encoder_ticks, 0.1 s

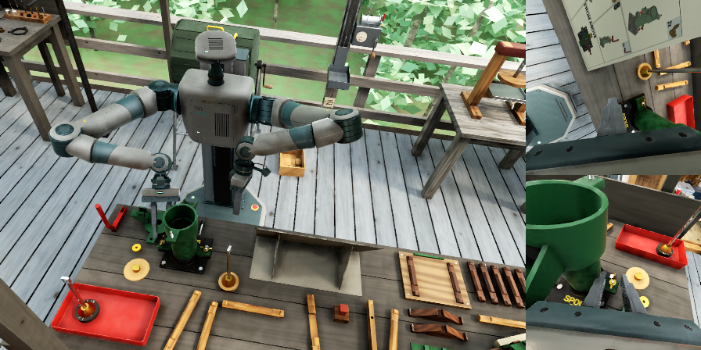R joints 94 33 -99 129 -138 79 90, 630 -70 120, 70 17 -69, 23 -97 0, 34. L joints 127 43 -118 136 -93 67 -8, 508 181 165, 34 -5 -94, 93 -14 34, 0. Torso joints 607. Base. Camera 1307 310 1206, -69 -4 -72, -14 99 8
3119,2428,925,3516,477,2952,3072,34,3492,2535,703,3590,991,2807,1962,0,607,0,0,2048

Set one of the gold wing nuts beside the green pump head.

3108,2426,920,3507,463,2946,3069,34,3492,2534,703,3590,991,2807,1961,0,607,0,0,2048
